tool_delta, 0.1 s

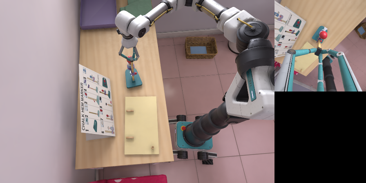R -41 987 605, 7 100 -5, 97 -6 24, 6, tips 0 -20 197, 3 3 199, -3 2 199. Camera 2063, -2 93 37, 100 2 0

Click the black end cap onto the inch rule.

R500499510500500500567t500538483i449470461m551470461
